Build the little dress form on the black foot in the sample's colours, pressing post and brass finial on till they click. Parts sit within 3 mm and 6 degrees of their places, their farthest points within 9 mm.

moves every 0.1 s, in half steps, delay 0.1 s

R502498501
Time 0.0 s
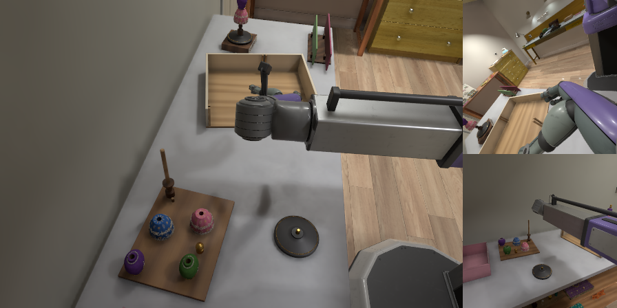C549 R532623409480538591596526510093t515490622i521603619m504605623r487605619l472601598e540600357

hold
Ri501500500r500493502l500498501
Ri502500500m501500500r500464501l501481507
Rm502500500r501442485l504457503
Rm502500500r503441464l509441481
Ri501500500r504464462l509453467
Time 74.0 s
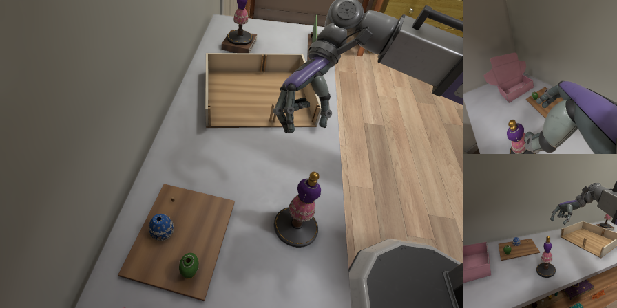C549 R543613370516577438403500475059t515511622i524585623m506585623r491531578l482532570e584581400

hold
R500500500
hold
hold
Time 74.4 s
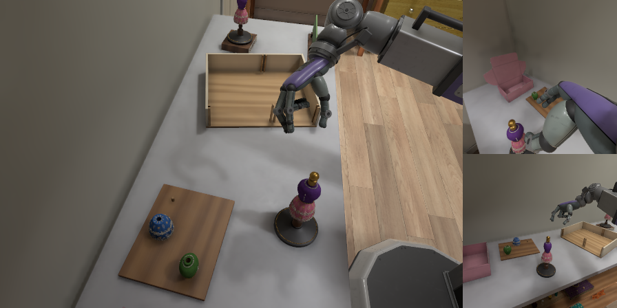C549 R543614370516577438403500475059t515511622i524585623m506585623r491531578l482532570e584581400

hold
hold
hold
hold
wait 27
done
